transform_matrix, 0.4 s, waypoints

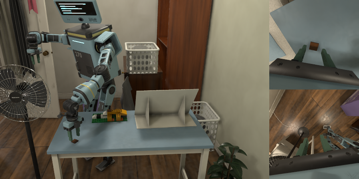R 350 -330 313, 0 0 -100, -97 -25 0, 41. L 528 521 37, 0 0 -100, -97 -25 0, 52. Base. Camera 1109 1607 828, -66 -65 -38, -70 71 0
right matrix: 0.253 -0.968 0.002 0.350 -0.968 -0.253 0.000 -0.330 0.000 -0.002 -1.000 0.313; gripper: 0.041
left matrix: 0.250 -0.968 0.001 0.528 -0.968 -0.250 0.001 0.521 0.000 -0.001 -1.000 0.037; gripper: 0.052
base: 0.000 0.000 0.000

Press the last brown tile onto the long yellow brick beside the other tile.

left matrix: 0.257 -0.966 0.000 0.529 -0.966 -0.257 0.001 0.522 -0.001 -0.001 -1.000 0.013
